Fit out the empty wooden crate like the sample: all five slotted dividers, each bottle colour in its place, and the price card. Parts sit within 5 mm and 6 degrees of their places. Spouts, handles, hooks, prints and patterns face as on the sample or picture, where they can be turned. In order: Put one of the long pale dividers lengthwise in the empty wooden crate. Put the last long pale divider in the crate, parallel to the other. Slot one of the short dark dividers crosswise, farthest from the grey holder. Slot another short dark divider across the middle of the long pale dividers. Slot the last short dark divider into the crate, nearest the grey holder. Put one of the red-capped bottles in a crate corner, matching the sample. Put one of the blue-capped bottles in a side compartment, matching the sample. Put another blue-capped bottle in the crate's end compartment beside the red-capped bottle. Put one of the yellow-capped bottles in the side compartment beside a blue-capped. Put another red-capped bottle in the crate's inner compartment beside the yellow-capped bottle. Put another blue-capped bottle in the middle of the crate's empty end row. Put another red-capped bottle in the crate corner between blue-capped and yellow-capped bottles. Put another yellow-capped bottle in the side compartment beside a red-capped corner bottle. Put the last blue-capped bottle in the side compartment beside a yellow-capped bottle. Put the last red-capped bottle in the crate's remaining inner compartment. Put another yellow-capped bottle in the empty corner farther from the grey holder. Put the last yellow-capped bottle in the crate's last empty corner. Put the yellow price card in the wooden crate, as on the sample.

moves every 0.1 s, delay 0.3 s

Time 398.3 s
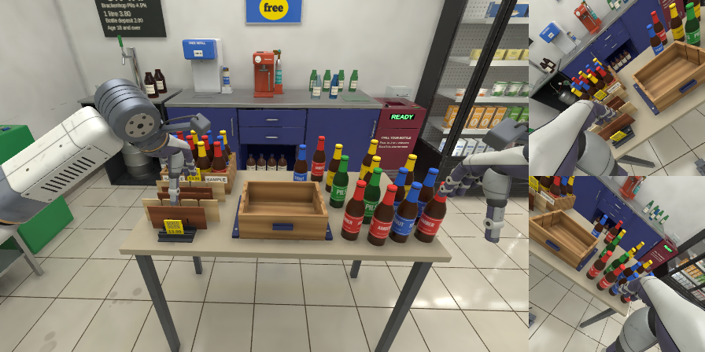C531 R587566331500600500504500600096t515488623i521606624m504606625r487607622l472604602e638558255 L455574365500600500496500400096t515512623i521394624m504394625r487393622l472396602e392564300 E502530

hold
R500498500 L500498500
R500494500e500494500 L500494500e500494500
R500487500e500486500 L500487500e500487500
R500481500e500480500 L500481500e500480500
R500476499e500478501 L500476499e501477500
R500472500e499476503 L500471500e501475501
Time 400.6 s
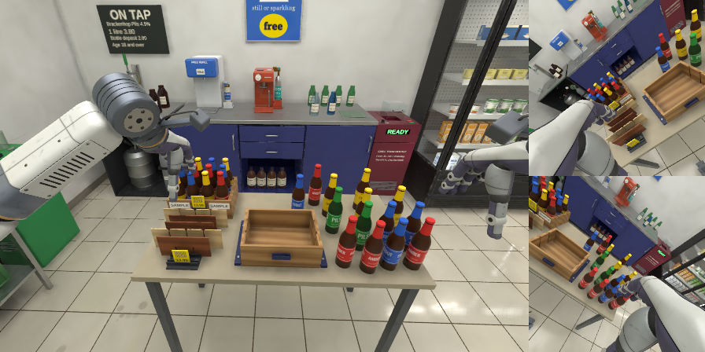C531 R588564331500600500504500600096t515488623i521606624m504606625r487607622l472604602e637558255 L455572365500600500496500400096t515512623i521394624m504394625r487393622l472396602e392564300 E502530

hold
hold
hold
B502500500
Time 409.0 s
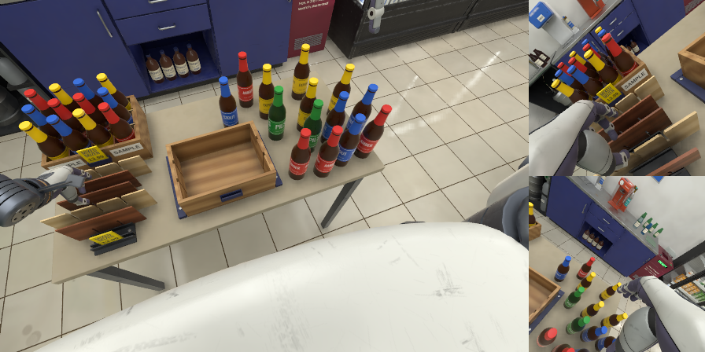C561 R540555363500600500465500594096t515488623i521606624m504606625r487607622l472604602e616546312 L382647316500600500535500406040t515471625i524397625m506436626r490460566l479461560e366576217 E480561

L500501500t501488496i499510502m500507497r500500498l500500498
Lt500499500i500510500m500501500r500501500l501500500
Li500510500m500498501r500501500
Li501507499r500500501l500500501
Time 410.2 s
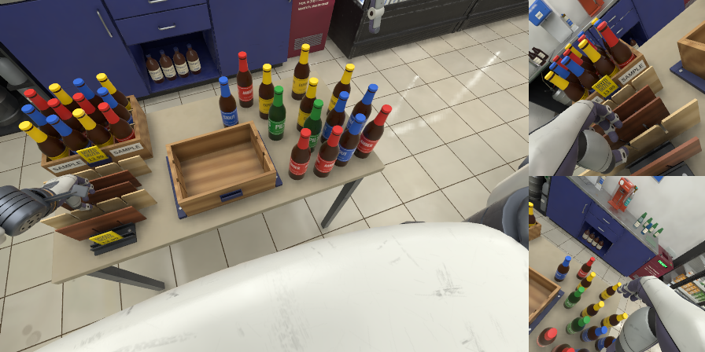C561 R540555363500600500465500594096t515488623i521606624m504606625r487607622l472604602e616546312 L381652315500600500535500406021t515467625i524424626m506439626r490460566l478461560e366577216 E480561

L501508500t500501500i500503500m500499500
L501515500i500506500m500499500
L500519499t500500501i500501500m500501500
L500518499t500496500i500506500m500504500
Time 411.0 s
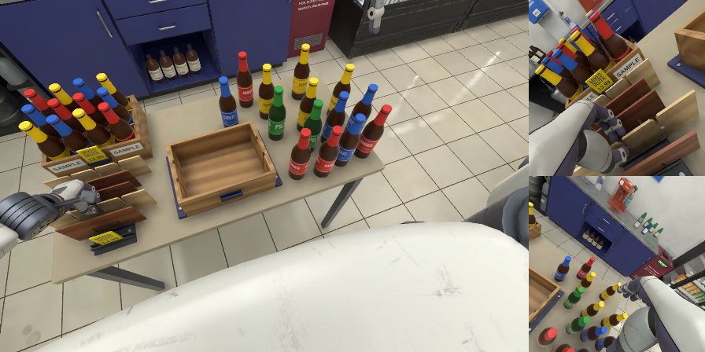C561 R540555363500600500465500594096t515488623i521606624m504606625r487607622l472604602e616546312 L381659315500600500535500406013t515466625i524437625m506440625r490460566l478461560e368581217 E480561

L500501500t500495500i500506500m500506500
Lt500497499i499501499m500501499
Lt500492497i499502498m500503498r500500498l500500499
Lt501488495i499504498m499504497r500500497l501500497
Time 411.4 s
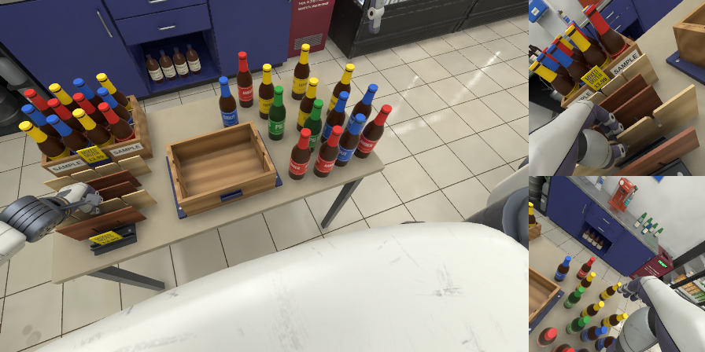C561 R540555363500600500465500594096t515488623i521606624m504606625r487607622l472604602e616546312 L381663315500600500535500406001t515462625i524445626m506446626r490460566l478461560e368582217 E480561

Lt501488495i499505498m499505497
L500497500i499506498m499507497r500500497l501499497
L500490500r500500497l501499497
L500478500r500500497
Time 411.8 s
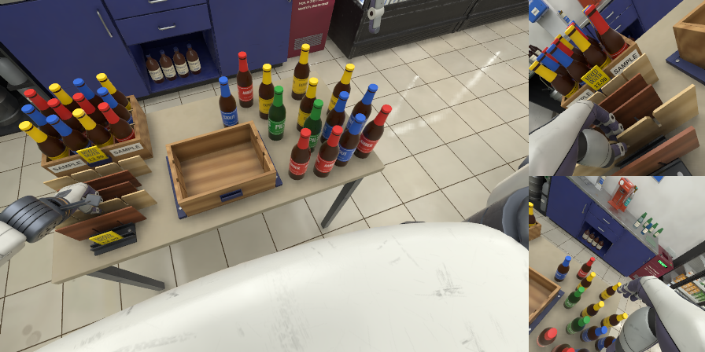C561 R540555363500600500465500594096t515488623i521606624m504606625r487607622l472604602e616546311 L381663315500600500535500406000t515460624i524445625m506446625r490460564l479461558e368582217 E480561

L500463500t501488496m500506497r500500497l500500498
L502451501
L506446503r500499497l500500498e492477498
L514450505
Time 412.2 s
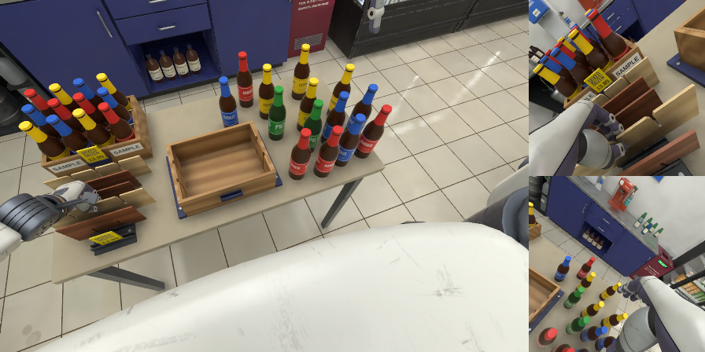C561 R540555363500600500465500594096t515488623i521606624m504606625r487607622l472604602e616546311 L381658315500600500535500406000t515461624i524446625m506446625r490460561l479460555e367580217 E480561

L528459510500500500500
L540470515r499499499l500499499
L549484518501500500500
L551494520
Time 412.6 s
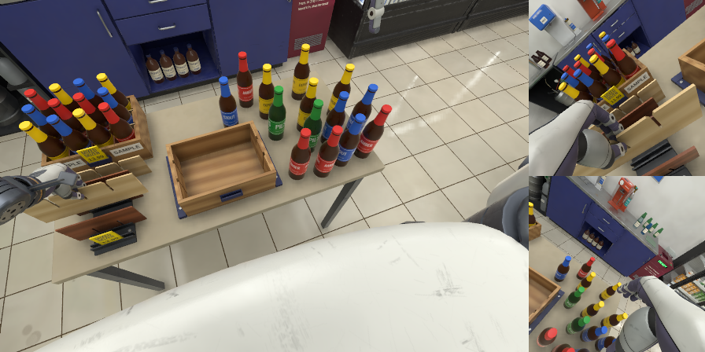C561 R540555363500600500465500594096t515488623i521606624m504606625r487607622l472604602e616546312 L384638316500600500535500406000t515460624i524446625m507446625r490459558l479460553e364572216 E480561

L553500520501500501500r500499499l500499499e515523542
L553500520501500501500e518521543
L553500519e522521543
L553500519501500500500e526521543
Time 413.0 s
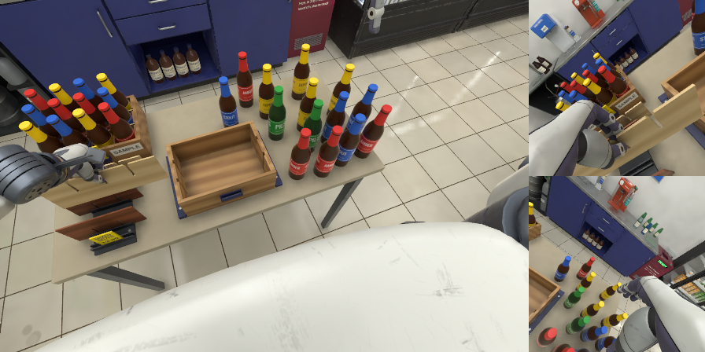C561 R540555363500600500465500594096t515488623i521606624m504606625r487607622l472604602e616546312 L406629324500600501535501406000t515460624i524446625m507446625r490459557l478459552e369581232 E480561

L553500520502500500500e529519542
L552500519e532516541
L552500519501500501500e535514540
L552500519501500501500e538512539
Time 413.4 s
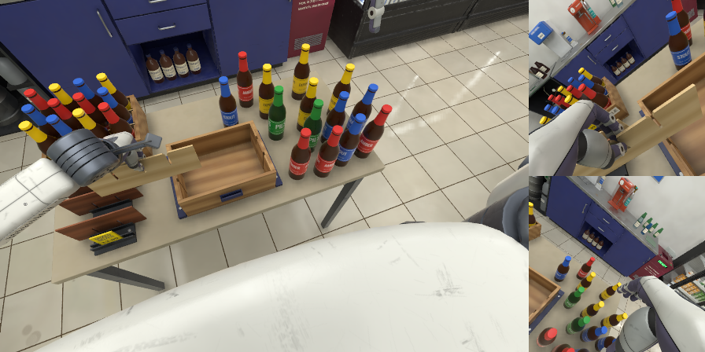C561 R540555363500600500465500594096t515488623i521606624m504606625r487607622l472604602e616546312 L428629332499600503535503406000t515460624i524446625m507446625r490458556l478458551e380589250 E480561

L552500519e540509537
L550501518502500500500e539506533
L543503516
L533506512
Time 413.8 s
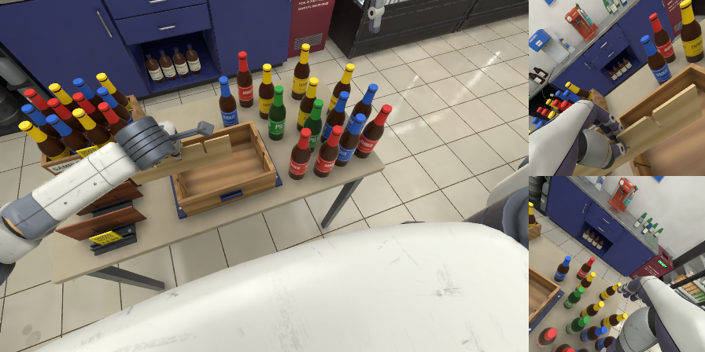C561 R540555363500600500465500594096t515488623i521606624m504606625r487607622l472604602e616546312 L447629339498600504535505407000t515460624i524446625m507446625r490458556l478458551e391593263 E480561

L519508507
L509509503
L503505501501500500500
hold
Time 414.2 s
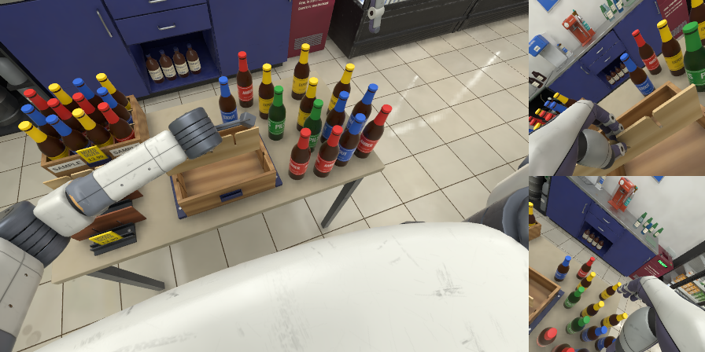C561 R540555363500600500465500594096t515488623i521606624m504606625r487607622l472604602e615546311 L465631346498600506535506407000t515460624i524446625m507446625r490458556l478458551e406596274 E480561

hold
L499505498499499498500
L498509497499499497500
L498510498499499498500
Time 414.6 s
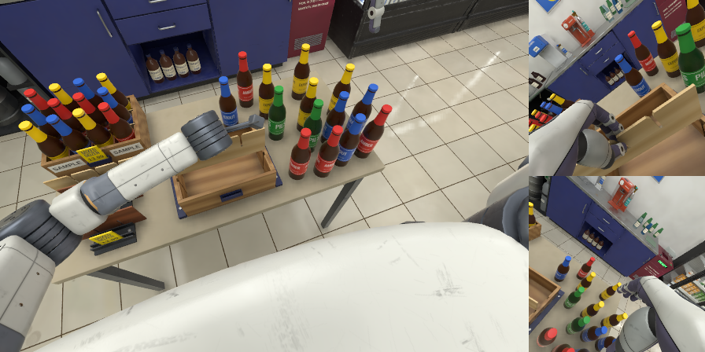C561 R540555363500600500465500594096t515488623i521606624m504606625r487607622l472604602e616546312 L468633347498600507535507407000t515460624i524446625m507446625r490458556l478458551e408597275 E480561

L499507499
L500505500
L499505500
L498504499
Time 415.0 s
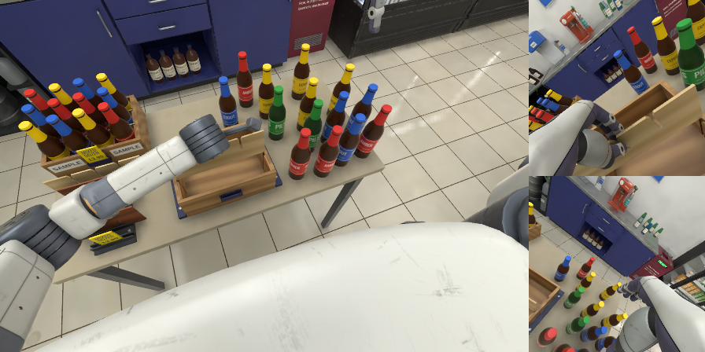C561 R540555363500600500465500594096t515488623i521606624m504606625r487607622l472604602e616546312 L468636346500600506537505407000t515460624i524446625m507446625r490458556l478458551e408599273 E480561

L498504499
L499504499
L500505500500500501500
L502507501499500503500
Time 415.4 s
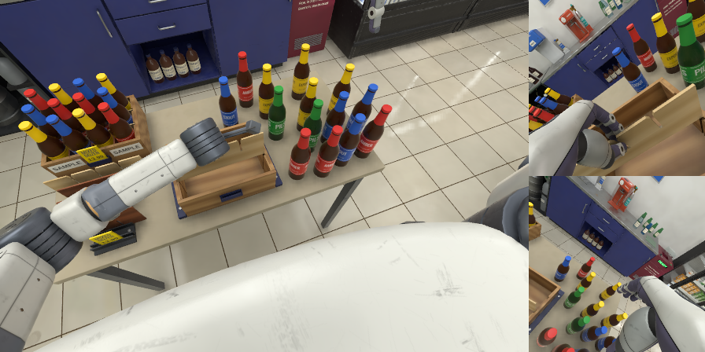C561 R540555363500600500465500594096t515488623i521606624m504606625r487607622l472604602e616546312 L467638346500600505537505407000t515460624i524446625m507446625r490458556l478458551e407600272 E480561

L504508502499500503500
L503505501499500502500
hold
Li499504499m499507496r500499499
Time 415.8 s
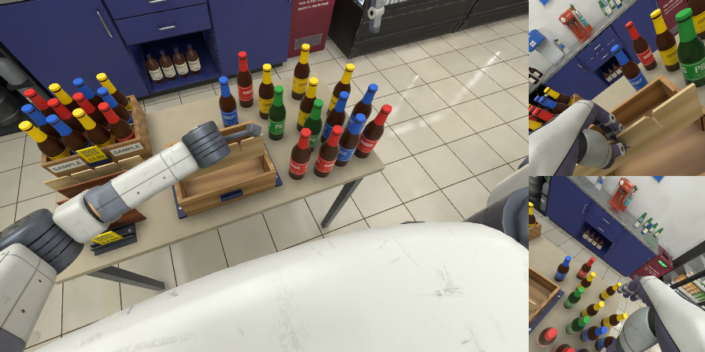C561 R540555363500600500465500594096t515488623i521606624m504606625r487607622l472604602e616546312 L468641346498600505536505407000t516460624i524446625m507446625r490458556l478458551e409600273 E480561

hold
L500501500
L500507501
L500514501e501502499
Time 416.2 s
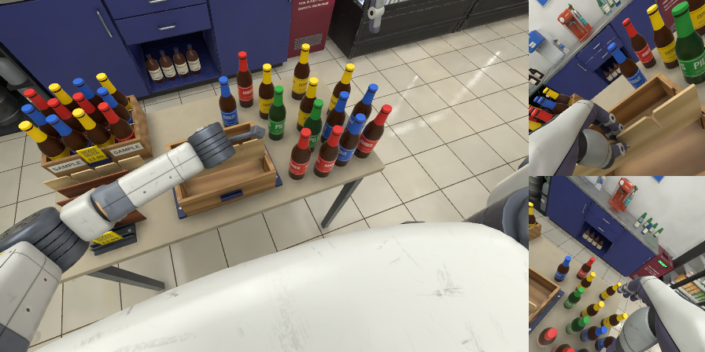C561 R540555363500600500465500594096t515488623i521606624m504606625r487607622l472604602e616546312 L468642346497600504536505407000t515460624i524446625m507446625r490457556l478458551e410600273 E480561

L501519501e502503498
L500519500
L500520499
L499521499
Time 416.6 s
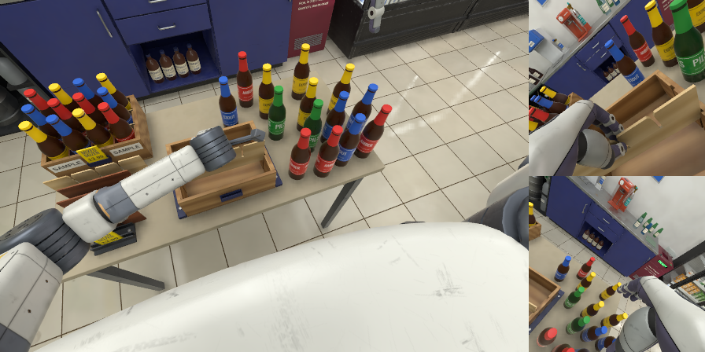C561 R540555363500600500465500594096t515488623i521606624m504606625r487607622l472604602e616546312 L468647347497600504536505407000t516460624i524446626m506446625r490457556l478458551e410601272 E480561

L500523500
L499525500
L500522500
L500515500t500491498i499503499m499505498
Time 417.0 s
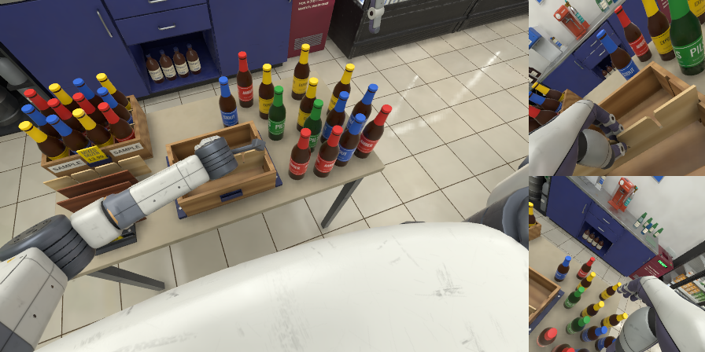C561 R540555363500600500465500594096t515488623i521606624m504606625r487607622l472604602e616546312 L468654346497600504536505407000t516460624i524446626m506446625r490457556l478458551e412604271 E480561

L500508500t500497499i500501499m500502499
L500503500t500501500i500499500m500499500
Lt500503500i500497500m500497500
L500501500t500504500i500496500m500496500
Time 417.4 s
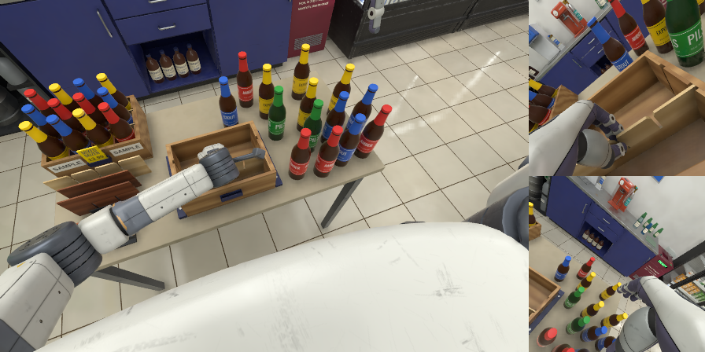C561 R540555363500600500465500594096t515488623i521606624m504606625r487607622l472604602e616546311 L468662346497600504536505407000t515461625i524446626m506446625r490457556l478458551e414607269 E480561

hold
Li500497500m500498500r500501502l500501501
Lm500499500r500502506l501502505
L500498500t500501500m500499500r500501504l500502504
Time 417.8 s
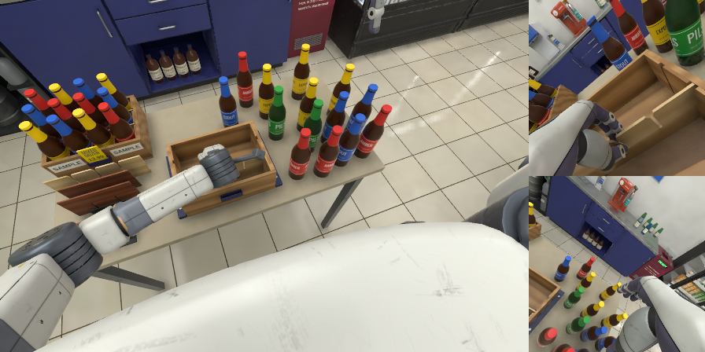C561 R540555363500600500465500594096t515488623i521606624m504606625r487607622l472604602e616546311 L468663346497600504536505407008t515464624i524442625m506442625r490457556l478458551e414607269 E480561

L500492500r500501507l501502504e497495504
L499484500t500502500i500498500m500498500l501502503
L496471500r500501505l501501503
L490462500
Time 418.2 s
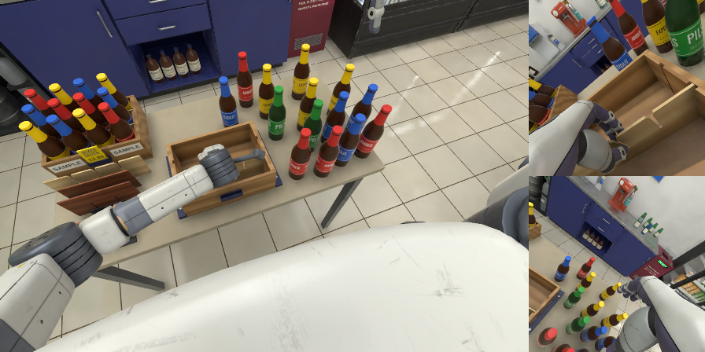C561 R540555363500600500465500594096t515488623i521606624m504606625r487607622l472604602e616546312 L468662346497600504536505407010t515465624i524441625m506441625r490459560l478460555e414607269 E480561

L475467500l500500501
L460481499499500500500l500500501e468486490
L449492499e463485484
L447498499499500499500l500499501
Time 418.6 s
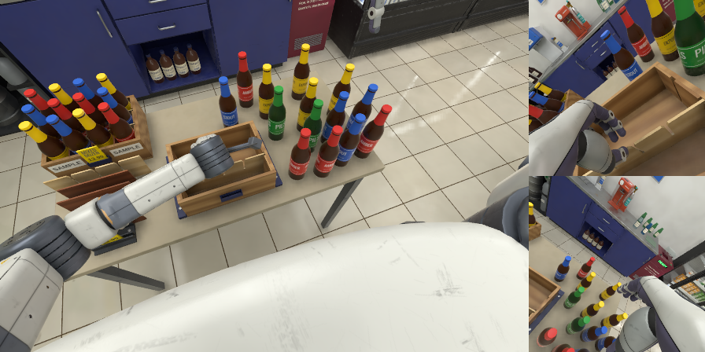C561 R540555363500600500465500594096t515488623i521606624m504606625r487607622l472604602e615546311 L463649346497600504536505407013t515467624i524439625m506439625r490460566l479462558e407602270 E480561

L447500499499501499500
L448500499
L447500499e472486478
L448500499499500499500e474485479
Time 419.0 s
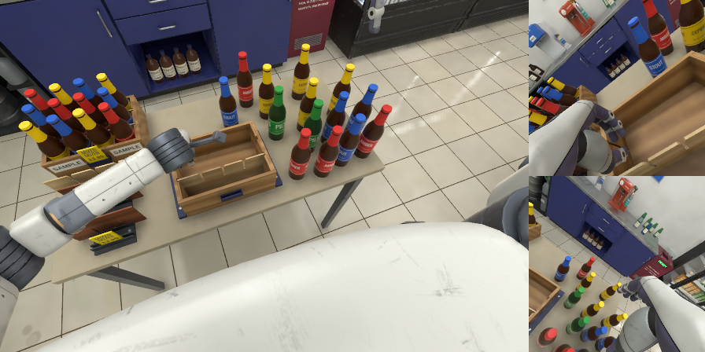C561 R540555363500600500465500594096t515488623i521606624m504606625r487607622l472604602e616546311 L444647346497600503536504407013t515467624i524439625m506439625r490460566l479461559e396598264 E480561

L447500499e477485479
L448501499e480486480
L446500499
L448500498499500500500
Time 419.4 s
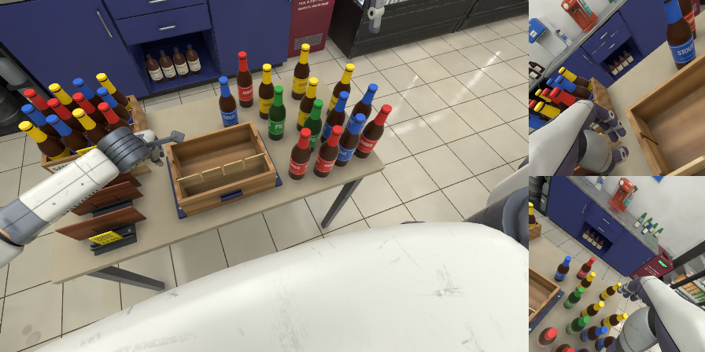C561 R540555363500600500465500594096t515488623i521606624m504606625r487607622l472604602e616546312 L422646346498600502536502407013t515467624i524439625m506439625r490460566l479461559e384592255 E480561

L447499499
L448500499500500499500
L448503499500500499500
L450507499e492490493
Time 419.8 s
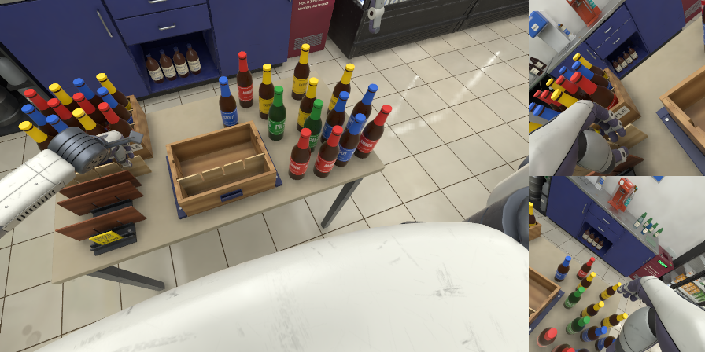C561 R540555363500600500465500594096t515488623i521606624m504606625r487607622l472604602e616546312 L400647345499600501535501407013t515467624i524439625m506439625r490460566l479461559e376586246 E480561

L458509499499501500500
L467511499
L478510500500500500500
L487507500
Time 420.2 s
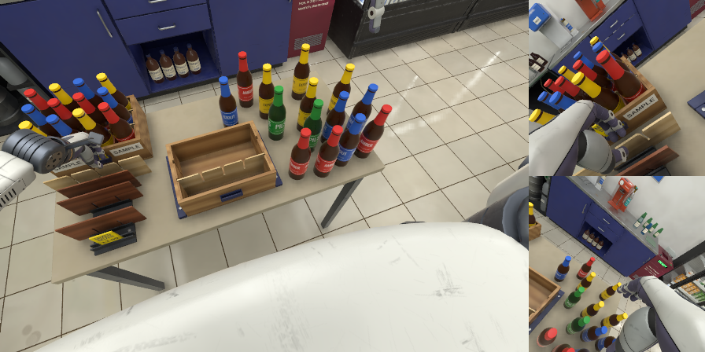C561 R540555363500600500465500594096t515488623i521606624m504606625r487607622l472604602e616546312 L378648345500600500535501406013t515467624i524439625m506439625r490460566l479461559e372582242 E480561

L495503500
hold
hold
L500500500
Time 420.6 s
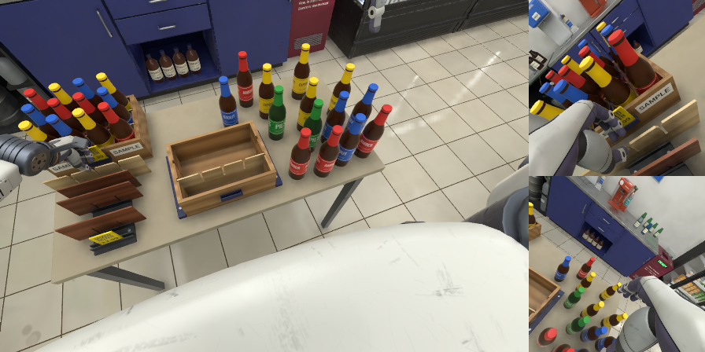C561 R540554363500600500465500594096t515488623i521606624m504606625r487607622l472604602e616546312 L370652344500600500535500406013t515467624i524439625m506439625r490460566l479461559e372581241 E480561

L500501500
L500505500
L501510500
L501516500
L500519500t500495500i500505500m500505500
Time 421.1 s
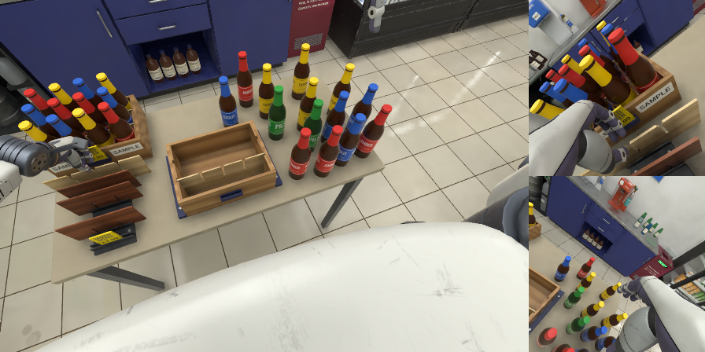C561 R540555363500600500465500594096t515488623i521606624m504606625r487607622l472604602e616546312 L370653344500600500535500406013t515467624i524439625m506439625r490460566l479461559e372582242 E480561

L500518500
L500514500t500495500i499506500m500505500
L500509500t500495500i499506500m500505500
L499505500t500496500i500506500m500505500
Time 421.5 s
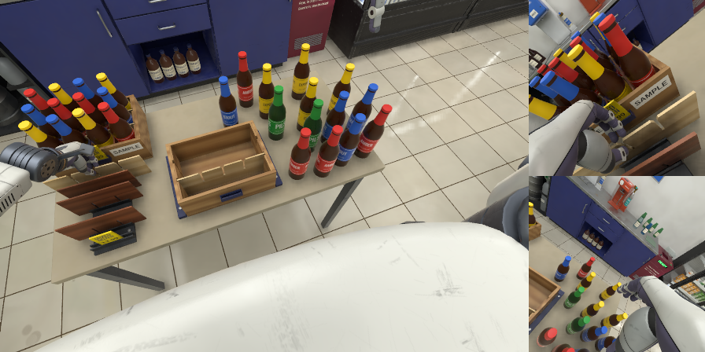C561 R540555363500600500465500594096t515488623i521606624m504606625r487607622l472604602e616546312 L370659344500600500535500406009t515465625i524441626m506441626r490460566l479461559e373584242 E480561

L500502500t500498499i500501499m500501499
Lt500494497i499502498m500502498r500500499l500500499
Lt501489496i499503498m499503498r500500497l501500497
Lt501488496i499505498m499504498
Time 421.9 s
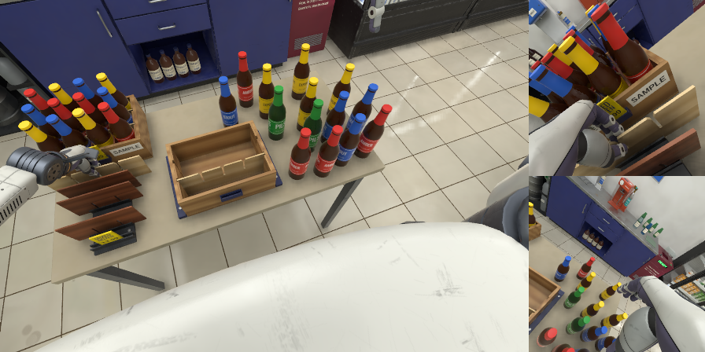C561 R540555363500600500465500594096t515488623i521606624m504606625r487607622l472604602e615546312 L370662345500600500535500406001t515462625i524446626m507446626r490460566l479461559e375586243 E480561

L500499500m499505498r500500497l501499497
L500492500r500500497l501500498
L500481500r500500497l500500498
L499465500r500500497l500500498
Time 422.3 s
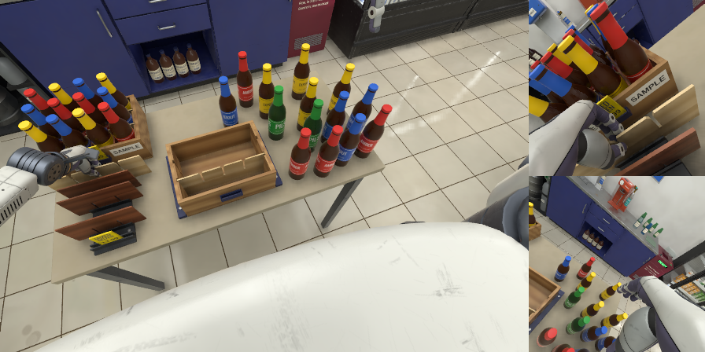C561 R540555363500600500465500594096t515488623i521606624m504606625r487607622l472604602e616546312 L370662344500600500535500406000t515460624i524446625m506446625r490460563l479461556e375586243 E480561

L501453500e488478494
L506445502i498506498r500499497l500499498
L513448503
L527457506
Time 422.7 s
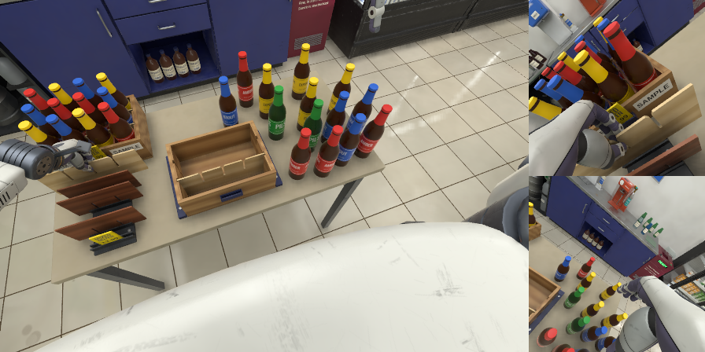C561 R540555363500600500465500594096t515488623i521606624m504606625r487607622l472604602e616546312 L370652344500600500535500406000t515460624i524446625m506446625r490460560l479460554e373583242 E480561

L540469508500500500500r499499499l500499498
L551483510501500500500
L554493511e510506521
L556499511501500500500r500499499e513508524
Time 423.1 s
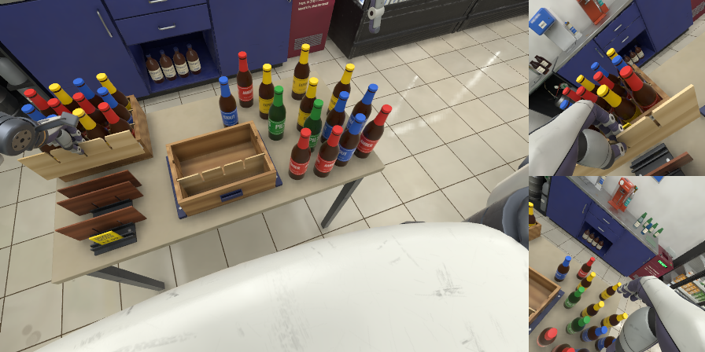C561 R540555363500600500465500594096t515488623i521606624m504606625r487607622l472604602e616546312 L378632346500600500535501406000t515460624i523446625m506446625r491459558l479459552e369576241 E480561

L555500511e516509526
L556501511501500500500e519510528
L556500511
L556500511501500501500
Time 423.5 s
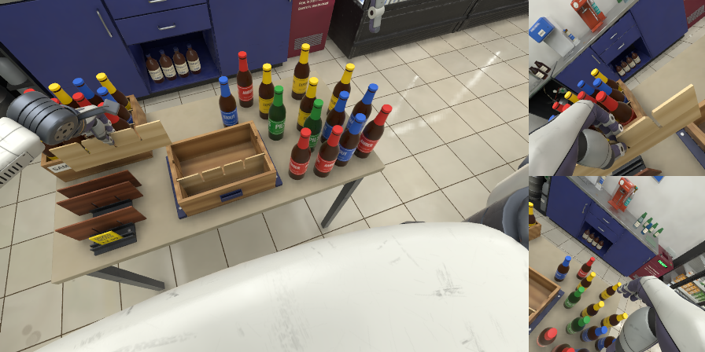C561 R540555363500600500465500594096t515488623i521606624m504606625r487607622l472604602e616546312 L401629351499600502535502406000t515460624i523446625m506446625r490458557l478459551e373578249 E480561

L555500511501500501500
L556500511
L556500511501500500500e531506530
L555500510502500500500
